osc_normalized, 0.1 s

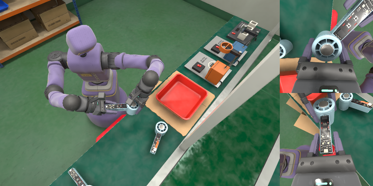R 434 181 138, -13 84 -53, 99 15 0, 33. L 420 265 120, 26 -41 -87, -73 -67 10, 57. Camera 753 273 778, -53 4 -85, 3 100 2

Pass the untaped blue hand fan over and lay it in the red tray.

[0.000, 0.000, 0.000, 0.000, 0.000, 0.000, -0.02, 0.000, 0.000, 0.000, 0.000, 0.000, 0.000, -0.38]
